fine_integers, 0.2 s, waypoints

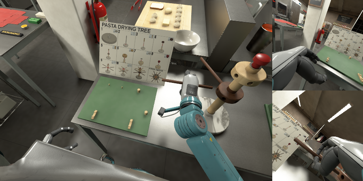R 505 -81 204, 71 -1 -71, 71 -4 71, 1, tips 18 35 106, 20 55 108, 7 45 63. L 202 324 61, 60 -62 -50, -71 -70 1, 54, tips 15 -12 124, 21 -81 125, 4 -81 125. Base. Camera 113 20 635, 56 16 -81, 27 -96 0
50455,-8102,20413,17963,17283,7368,57,1764,3468,10605,1968,5548,10762,660,4501,6255,20226,32428,6127,22406,-9319,12876,5395,1545,-1215,12410,2107,-8105,12532,425,-8115,12494,0,0,0

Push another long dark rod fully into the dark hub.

50962,-9237,20507,18060,17152,7143,0,1800,4145,10333,2060,4766,10281,661,4504,6247,20228,32415,6131,22408,-9322,12874,5397,1576,-1247,12412,2103,-8102,12534,435,-8145,12492,-6,0,-1
